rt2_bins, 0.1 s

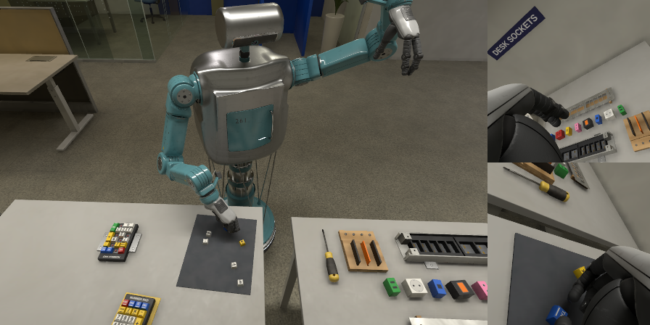R 429 -204 16, 0 -1 -100, 89 46 0, 10, tips 17 29 106, 18 65 108, 6 43 74. L 397 320 530, 0 0 -100, -100 0 0, 96, tips 15 12 123, 21 -106 124, 4 -106 125. Base. Camera 939 -332 819, -69 26 -68, 35 94 0

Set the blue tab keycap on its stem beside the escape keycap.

0 128 128 126 128 128 128 230 128 129 128 128 127 128 128 128 128 128 128 128 128 128 128 0 128 128 128 128 128 128 128 128 128 128 128 128
